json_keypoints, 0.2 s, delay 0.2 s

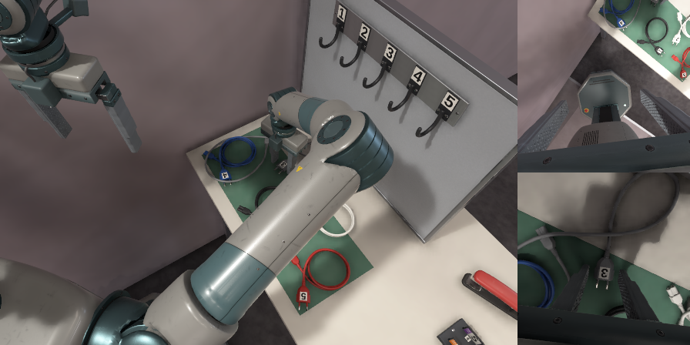R 646 -322 782, 0 0 -100, -47 -88 0, 52. L 359 -47 1196, 0 0 -100, 0 -100 0, 128. Camera 69 -428 1667, 51 16 -85, 25 -97 -3
{"right": {"points": [646.0, -321.3, 901.9, 662.4, -289.7, 781.8, 628.7, -353.4, 782.0]}, "left": {"points": [359.0, -46.7, 1315.5, 359.0, -120.6, 1195.5, 358.9, 27.4, 1195.6]}}

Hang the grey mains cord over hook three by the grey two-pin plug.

{"right": {"points": [646.3, -321.4, 896.9, 662.9, -289.8, 776.8, 629.2, -353.4, 777.0]}, "left": {"points": [359.1, -46.5, 1315.4, 359.2, -120.5, 1195.4, 359.1, 27.5, 1195.3]}}
